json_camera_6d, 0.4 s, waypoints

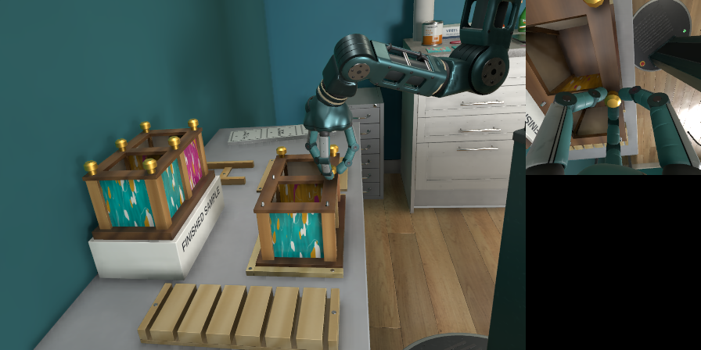R 142 -12 908, 11 91 40, 65 24 -73, 20, tips 0 -20 152, 16 9 151, -15 9 152. Base. Camera 525, -11 -91 -40
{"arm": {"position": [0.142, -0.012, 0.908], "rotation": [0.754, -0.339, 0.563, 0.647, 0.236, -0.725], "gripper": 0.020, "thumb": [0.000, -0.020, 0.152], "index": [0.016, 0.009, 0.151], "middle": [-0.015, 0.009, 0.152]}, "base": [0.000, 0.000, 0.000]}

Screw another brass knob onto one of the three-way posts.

{"arm": {"position": [0.141, -0.013, 0.908], "rotation": [0.779, -0.332, 0.532, 0.616, 0.251, -0.746], "gripper": 0.027, "thumb": [0.000, -0.023, 0.153], "index": [0.019, 0.011, 0.152], "middle": [-0.019, 0.011, 0.153]}, "base": [0.000, 0.000, 0.000]}
